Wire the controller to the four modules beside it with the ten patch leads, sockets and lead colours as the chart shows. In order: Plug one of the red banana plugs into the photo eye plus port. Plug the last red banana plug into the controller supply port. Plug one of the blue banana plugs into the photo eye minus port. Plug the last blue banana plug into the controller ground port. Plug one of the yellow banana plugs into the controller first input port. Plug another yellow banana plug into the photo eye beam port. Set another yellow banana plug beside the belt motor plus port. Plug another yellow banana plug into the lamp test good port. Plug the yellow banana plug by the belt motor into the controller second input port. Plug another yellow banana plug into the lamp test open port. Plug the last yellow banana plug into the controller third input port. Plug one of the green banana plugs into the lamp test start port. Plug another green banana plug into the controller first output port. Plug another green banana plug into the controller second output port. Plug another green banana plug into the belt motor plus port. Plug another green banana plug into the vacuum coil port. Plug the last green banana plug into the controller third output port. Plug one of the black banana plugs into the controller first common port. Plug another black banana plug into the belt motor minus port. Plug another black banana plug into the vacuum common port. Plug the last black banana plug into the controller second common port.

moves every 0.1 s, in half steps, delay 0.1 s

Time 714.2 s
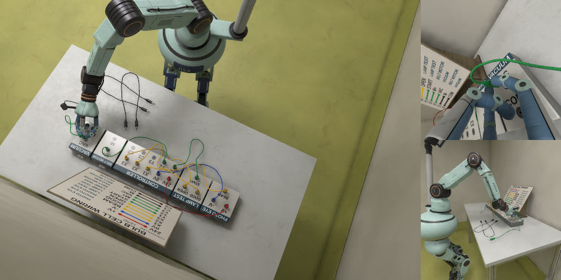C572 R403856362483551416512586549017t500527600i511503643m489502642e454750432

hold
R501504501
R500508503
R499508501
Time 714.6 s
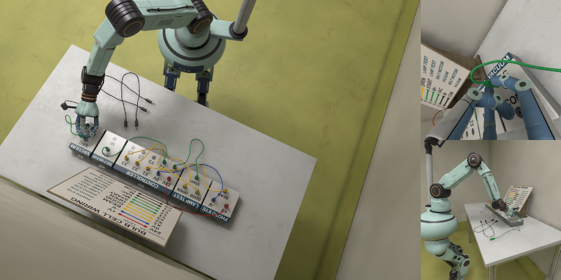C572 R403857362483551416512586549017t500527600i511503643m489502642e454750432

R500508500
R500508500
R500510500
R500510500
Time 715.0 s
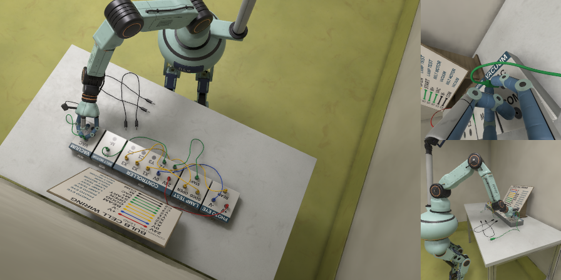C572 R403859362483551416512586549017t500527600i511503643m489502642e453751432

R500510500
hold
hold
hold
